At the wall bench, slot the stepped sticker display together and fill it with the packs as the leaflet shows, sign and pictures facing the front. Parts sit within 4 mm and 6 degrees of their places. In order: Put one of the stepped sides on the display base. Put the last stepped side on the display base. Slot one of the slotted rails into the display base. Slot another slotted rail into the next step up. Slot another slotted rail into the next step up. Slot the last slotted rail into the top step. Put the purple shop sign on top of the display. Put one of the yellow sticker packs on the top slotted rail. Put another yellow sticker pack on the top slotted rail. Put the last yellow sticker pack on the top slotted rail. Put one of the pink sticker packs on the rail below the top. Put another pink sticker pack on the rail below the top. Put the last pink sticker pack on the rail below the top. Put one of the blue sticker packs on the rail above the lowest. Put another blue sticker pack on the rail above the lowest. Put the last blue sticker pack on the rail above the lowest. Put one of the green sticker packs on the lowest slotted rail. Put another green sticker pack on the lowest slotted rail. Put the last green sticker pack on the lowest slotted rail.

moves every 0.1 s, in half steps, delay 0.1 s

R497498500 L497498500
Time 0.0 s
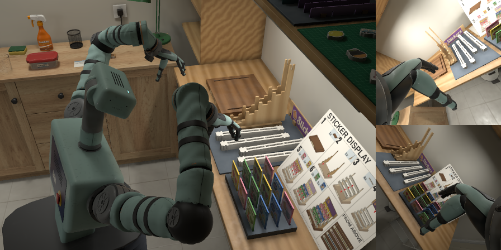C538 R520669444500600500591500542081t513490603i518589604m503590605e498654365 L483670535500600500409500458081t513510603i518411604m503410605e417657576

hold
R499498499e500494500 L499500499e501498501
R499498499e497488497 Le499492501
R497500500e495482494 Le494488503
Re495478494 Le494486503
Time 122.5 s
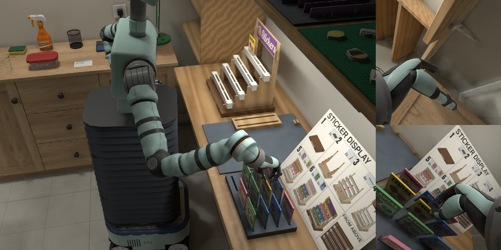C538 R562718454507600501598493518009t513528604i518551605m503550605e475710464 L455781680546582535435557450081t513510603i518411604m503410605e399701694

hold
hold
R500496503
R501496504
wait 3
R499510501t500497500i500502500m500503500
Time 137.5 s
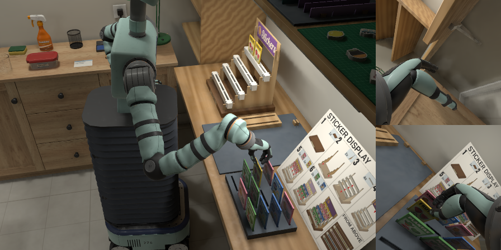C538 R558718475507600502598493517009t513529605i518550606m504551605e472716467 L455781680546582535435557450081t513510603i518411604m503410605e399701694

R501498504
hold
hold
hold
R501508501t500497500i500503500m500502500
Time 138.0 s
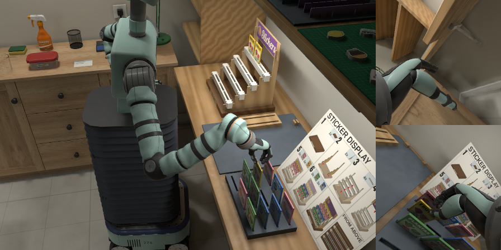C538 R558719475507600502598493517009t513529605i518550606m504551605e472716467 L455781680546582535435557450081t513510603i518411604m503410605e399701694

R501520501497500500500
R501526501m500502500
R500526500
R500516500
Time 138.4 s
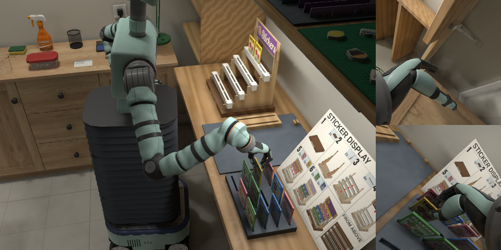C538 R558724475507600501598493517015t513526605i518553606m504553605e471719470 L455781680546582535435557450081t513510603i518411604m503410605e399701694

hold
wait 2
Rt500503500i500498500m500498500
hold
Rt500503500i500498500m500498500
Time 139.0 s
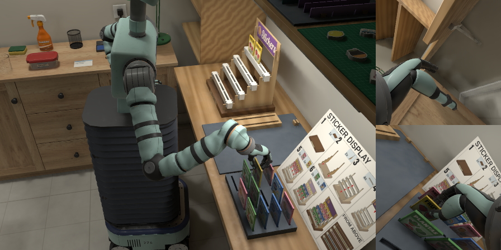C538 R559725475507600501598493517013t513527605i518552606m504552605e471720470 L455781680546582535435557450081t513510603i518411604m503410605e399701694

Rt500504500i500498500m500498500
Rt500504500i500498500m500497500
Rt501505500i500498500
Rt501504499i500498500m500497500
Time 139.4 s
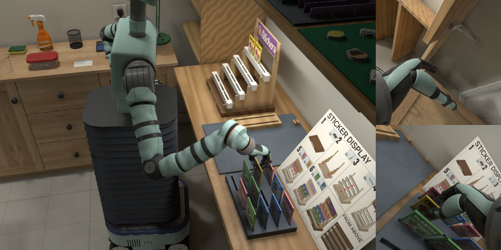C538 R559725475507600501598493517005t513532605i518549606m504549605e471720470 L455781680546582535435557450081t513510603i518411604m503410605e399701694

Ri500498500
Rt500502499i500498500m500497500
Rt500503499i500498500
Rt500505499i500498500m499497500
Rt499506499i500497499m499497499
R499496501i500495498m500496498
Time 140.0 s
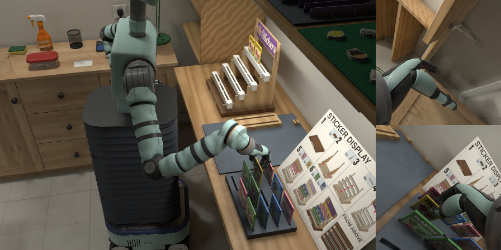C538 R559725475507600501598493517001t513533604i518547606m503547606e471720470 L455781680546582535435557450081t513510603i518411604m503410605e399701694

R499484501t499507498e504498499
R500468500t499505498i499495498m501496498e509488492
R500448500e514470479
R499430501e514456471
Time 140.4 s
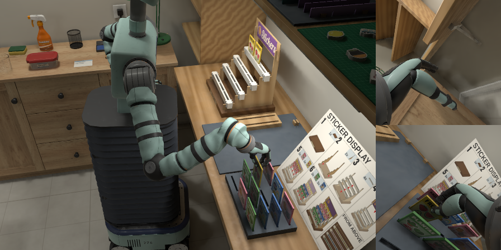C538 R558721475507600501598493517000t512533605i518546605m503546606e473717468 L455781680546582535435557450081t513510603i518411604m503410605e399701694

R499424501e516450470
R500424503e517448471
R502430520
R505438541501498499500
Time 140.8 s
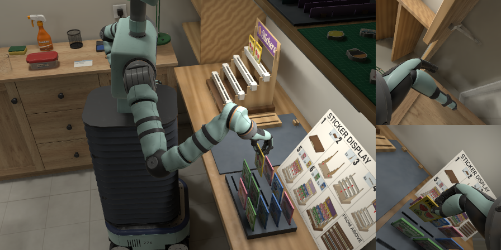C538 R558707475507600501598493517000t512533605i517546605m503546606e476708463 L455781680546582535435557450081t513510603i518411604m503410605e399701694

R510450567
R513462591501498499500e537468499
R514468601502498496500e546474506
R514470604e552472509
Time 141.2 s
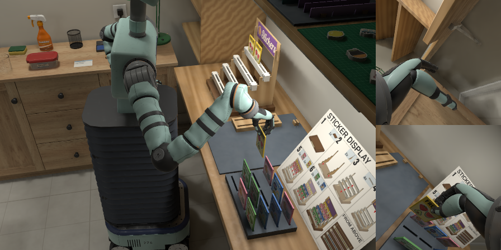C538 R561695492508600501598492518000t512533605i517546605m503546606e485697461 L455781680546582535435557450081t513510603i518411604m503410605e399701694

R515472605503498497500e559468514
R515472605504496496500e563470521
R515472605e568472530
R515472605502496496500e573474539
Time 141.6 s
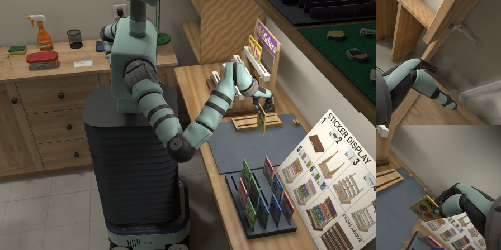C538 R564690515510600502598490520000t512533605i517546605m503546606e499689465 L455781680546582535435557450081t513510603i518411604m503410605e399701694

R515472605502496496500e573476544
R514474607504498496500e574478554
R514474607504498496500e572478564
R515474605502496496500e570478571
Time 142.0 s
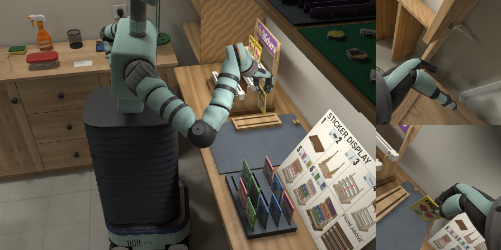C538 R568684537512599503597488521000t512533605i517546605m503546605e515683477 L455781680546582535435557450081t513510603i518411604m503410605e399701694

R515474605e566476575
R514476607503498497500e560478581
R515476608503498497500e553478587
R516478607e547476590
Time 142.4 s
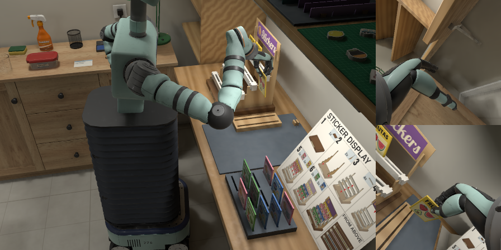C538 R571680558513599504597486522000t512533605i517546605m503546605e525679490 L455781681546582535435557450081t513510603i518411604m503410605e399701694

R515478605e540476594
R515480605e533478595
R515480605e524478597
R514482601e517482596
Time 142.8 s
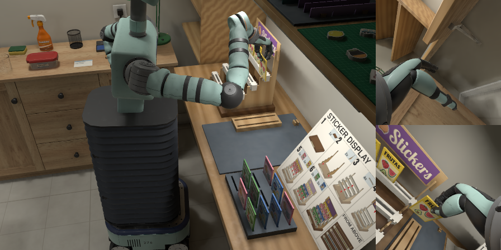C538 R575676581513599504597486522000t512533605i517546605m503546605e534672510 L455781681546582535435557450081t513510603i518411604m503410605e399701694

R510488585
R507498564
R504508534
R499516511
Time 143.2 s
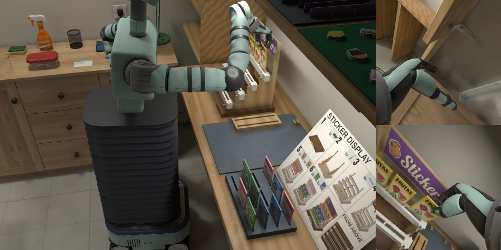C538 R578674599513599504597486522000t512533605i517546605m503546605e537669527 L455781681546582535435557450081t513510603i518411604m503410605e399701694

R499510499
R497502497
hold
hold
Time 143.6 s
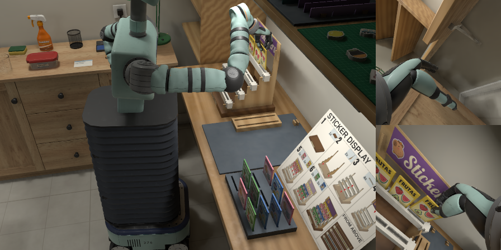C538 R578677601514599504596486522000t512533605i517546605m503546605e536671528 L455781681546582535435557450081t513510603i518411604m503410605e399701694

hold
hold
hold
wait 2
R497496494
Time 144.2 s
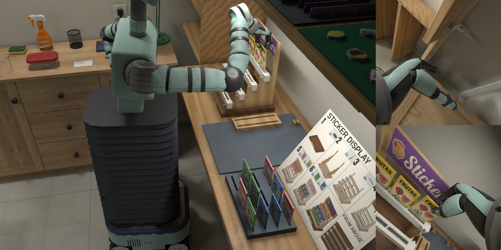C538 R578677601514599504596485522000t512533605i517546605m503546605e536671528 L455781681546582535435557450081t513510603i518411604m503410605e399701694

hold
hold
hold
Re500516508
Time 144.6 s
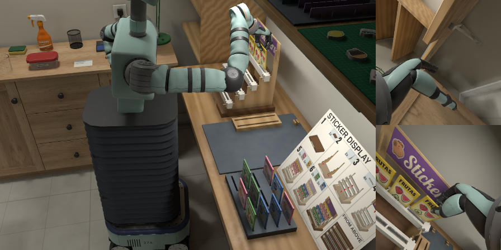C538 R578677601514599504596485523000t512533605i517546605m503546605e536671528 L455781681546582535435557450081t513510603i518411604m503410605e399701694

Re498538524
Re493552534
Re490550539
hold
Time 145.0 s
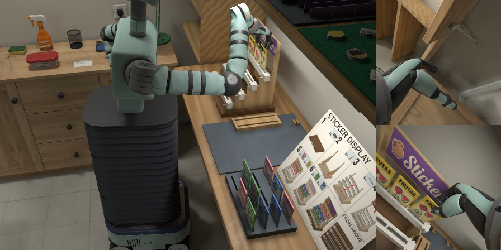C538 R578677601514599505596486523000t512533605i517546605m503546605e535680535 L455781681546582535435557450081t513510603i518411604m503410605e399701694

hold
hold
R499500499499502501500
R500504500496504504500
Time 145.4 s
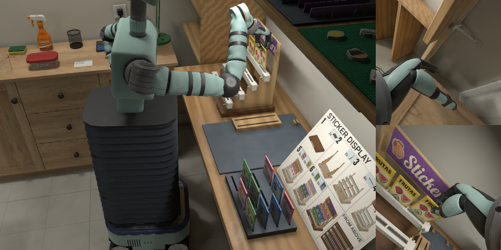C538 R578677601513599504597486522000t512533605i517546605m503546605e535681536 L455781681546582535435557450081t513510603i518411604m503410605e399701694

R501504501496506504500e498498515
R501504501496506504500
R500512500
R497520497
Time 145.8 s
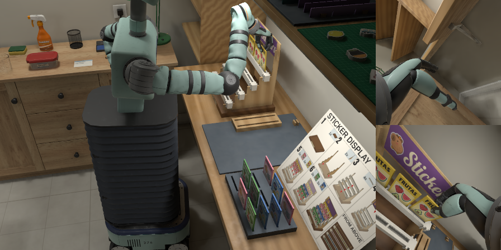C538 R579680601510599500598490519000t512533605i517546605m503546605e535681538 L455781681546582535435557450081t513510603i518411604m503410605e399701694

R497520497500500497500
R500516497502500493500
R501508499502500490500
R500504497502498487500
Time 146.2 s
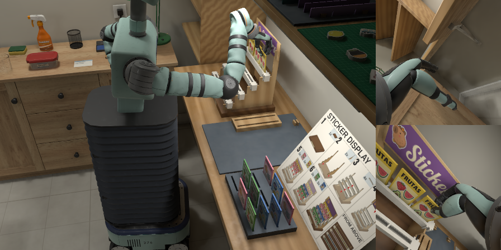C538 R580684601515599501597485519000t512533605i517546605m503546605e534684536 L455781681546582535435557450081t513510603i518411604m503410605e399701694

R499502499503498489500
R499500499502500490500
R500500497
hold
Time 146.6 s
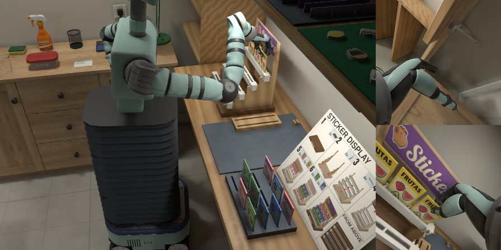C538 R580684601522598502596478519000t512533604i517546605m503546605e534687535 L455781681546582535435557450081t513510603i518411604m503410605e399701694

hold
hold
hold
R497496497502500490500t500501500i501500500m500500499
R497498497505500482500t500501500i500499500m500499500
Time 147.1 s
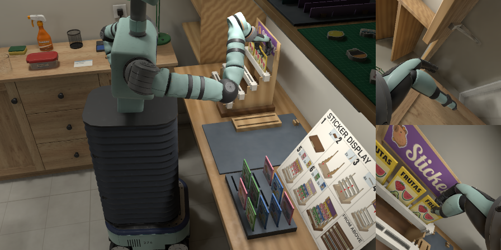C538 R580684601524597502595476519001t512533605i518546605m503546605e534687534 L455781681546582535435557450081t513510603i518411604m503410605e399701694

R497498497503500486500t500499500i500501500m500501500
Rt500499500i499501500m500501500
Rt500498500i500502500m500502500
R499494499t500497500i500503500m500503500
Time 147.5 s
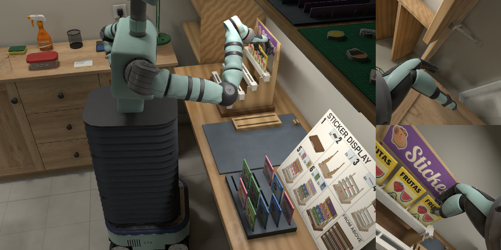C538 R580685601530595504593470519004t512531605i517548606m503548606e533689533 L455781681546582535435557450081t513510603i518411604m503410605e399701694

R499484499
R497472497i500501500
R495462491
R492458480t501500500
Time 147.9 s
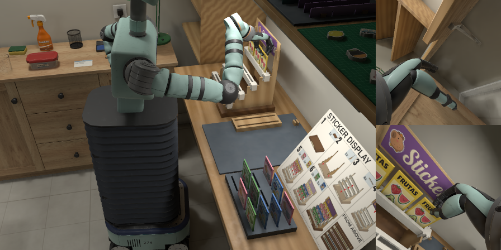C538 R580680601530595504593470519009t512529605i517550605m503550606e534686533 L455781681546582535435557450081t513510603i518411604m503410605e399701694

R485466451500500503500
R478476423
R472484404500502506500
R469488395498502510500e495504423
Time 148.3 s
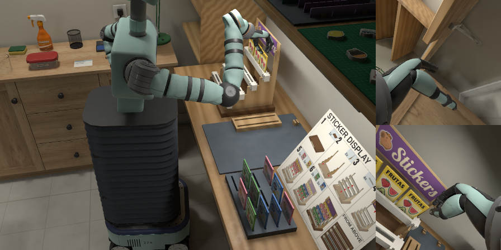C538 R576675586528596504594472518009t513529605i517550605m503550606e534687524 L455781681546582535435557450081t513510603i518411604m503410605e399701694

R471492394498500510500e490482398
R471496394498500510500e482474386
R469500392499502511500e470468381
R471504394499502511500
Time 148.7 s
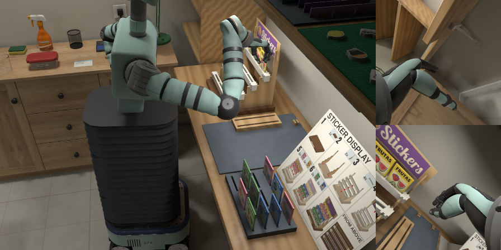C538 R571674566523597504596477518009t513529605i517550605m503550606e532685507 L455781681546582535435557450081t513510603i518411604m503410605e399701694

R471506394498502513500
R471510394497502511500e446506414
R471512394498500510500e441518427
R472516395499500511500e435522429
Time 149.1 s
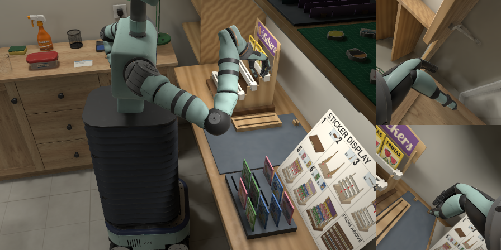C538 R564677540515599503597485518009t513529605i517550605m503550606e518685481 L455781681546582535435557450081t513510603i518411604m503410605e399701694

R473520397498502510500e433524436
R473520397498502510500e430528444
R472524398e428534457
R473526400497500506500e431544466
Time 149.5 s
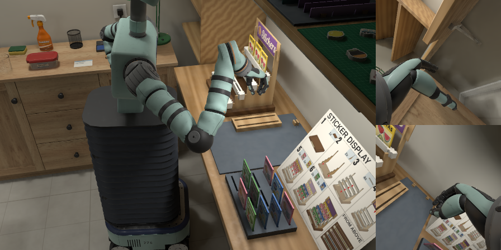C538 R559681521509600503598490517009t513529605i517550605m503550606e507690471 L455781680546582535435557450081t513510603i518411604m503410605e399701694

R475530398e433550477
R475532398e437554487
R473534400499502501500e442554496
R475536401e449552503
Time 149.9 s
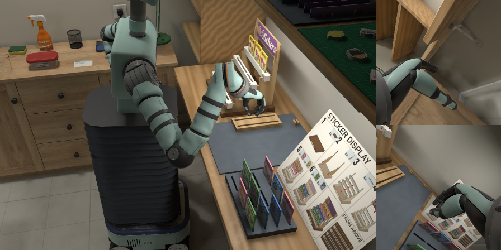C538 R552689496508600503598492518009t513529605i517550605m503550606e489705467 L455781680546582535435557450081t513510603i518411604m503410605e399701694

R478538401e457548509
R476540403e464544514
R476542403e468538516
R477544404e463526507
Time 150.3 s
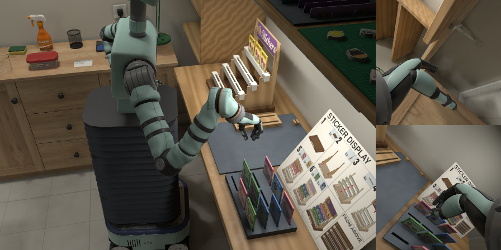C538 R548698474508600503598492517009t513529605i517550605m503550606e481715470 L455781680546582535435557450081t513510603i518411604m503410605e399701694

R476546405e469522507
R477548410e487526515
R482558424e500532527
R487564441e506534533
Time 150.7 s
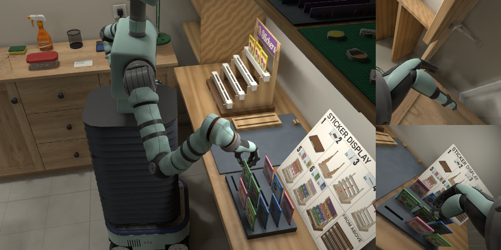C538 R543710455508600503598492517009t513529605i517550605m503550606e477721473 L455781680546582535435557450081t513510603i518411604m503410605e399701694

R493552469e507528531
R498536489
R499518499
hold
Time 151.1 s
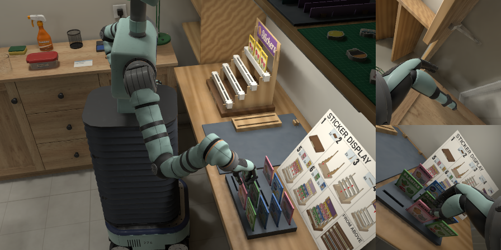C538 R542718450507600502598492517009t513529605i517550605m503550606e478725478 L455781680546582535435557450081t513510603i518411604m503410605e399701694

hold
hold
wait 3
R501498504
hold
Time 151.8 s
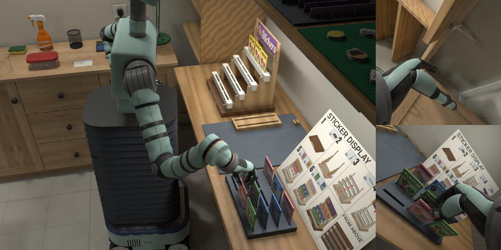C538 R542719451507600502598493517009t513529605i517550605m503550606e478726478 L455781680546582535435557450081t513510603i518411604m503410605e399701694

R500496503
hold
hold
R500510500t500498500i500502500m500502500
R500522500t500497500i500503500m500503500
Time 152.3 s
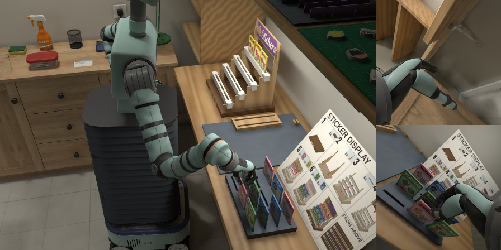C538 R542718451507600502598493517009t513529605i517550605m503550606e478726478 L455781680546582535435557450081t513510603i518411604m503410605e399701694

R500526500
R501526501e507514523
R501514501e509508516
R500502500
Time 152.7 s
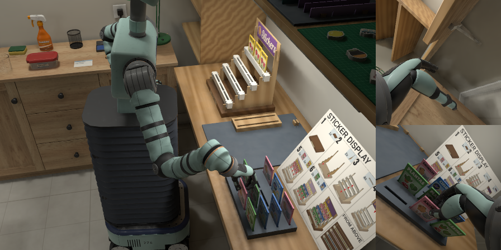C538 R542724451507600502598492517014t513526605i517552605m503553606e479729482 L455781680546582535435557450081t513510603i518411604m503410605e399701694

hold
hold
Rt500504500i501498500m500497500
hold
Rt500504500i500498500
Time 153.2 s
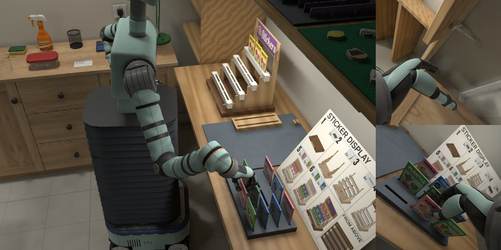C538 R542725451507600502598493517012t513528605i518552606m503552606e479729483 L455781680546582535435557450081t513510603i518411604m503410605e399701694

Rt501505499i500498500m500498500
Rt501505499i500498500m500497500
Ri500498500
Ri500498500m500497500
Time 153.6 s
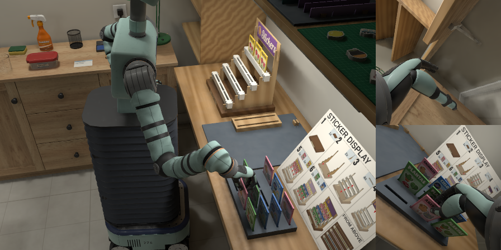C538 R542725451507600502598493517003t513533604i518549606m503549606e479729483 L455781680546582535435557450081t513510603i518411604m503410605e399701694

Rt500502500i500498500m500496499
Rt500504500i500498500
Rt500505499i500498500m500495498
Rt500507498i499497500
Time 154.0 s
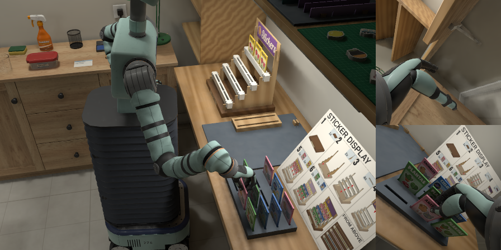C538 R542725451507600502598493517001t513533605i518548606m503547606e479729483 L455781680546582535435557450081t513510603i518411604m503410605e399701694

Rt499504499i499496499m501495498
R499496501t498502499i499495499
R499484501t498501499i500497499
R500468500
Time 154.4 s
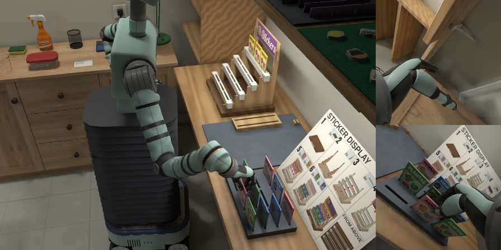C538 R542724451507600502598493517001t512532605i517546606m504545606e479729482 L455781680546582535435557450081t513510603i518411604m503410605e399701694

R500448500
R499432501e495462456
R499426501e495456453
R500426506e495452453
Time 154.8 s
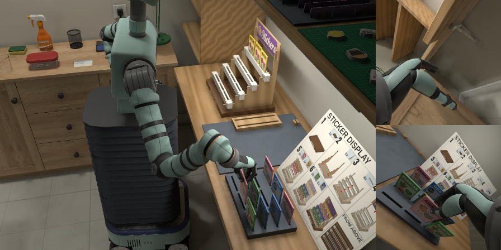C538 R542713451507600501598493517001t512531605i518545606m504545605e478724476 L455781680546582535435557450081t513510603i518411604m503410605e399701694

R503430519e495454462
R508440539e497462470
R513452567e499474482
R519464591e506482489
